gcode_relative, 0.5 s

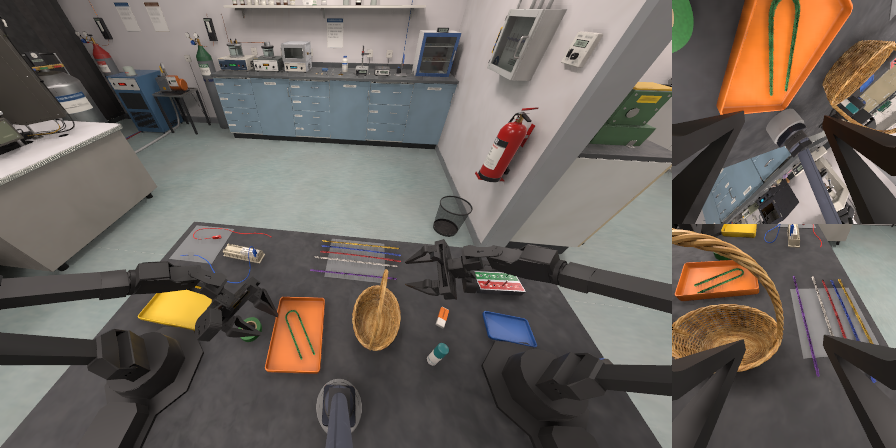R 277 -185 152, 19 76 -62, 98 -16 11, 66. L 143 188 110, -20 -72 -67, 44 -67 59, 66. Camera -78 3 673, 72 3 -69, 4 -100 0

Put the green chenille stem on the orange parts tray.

M2
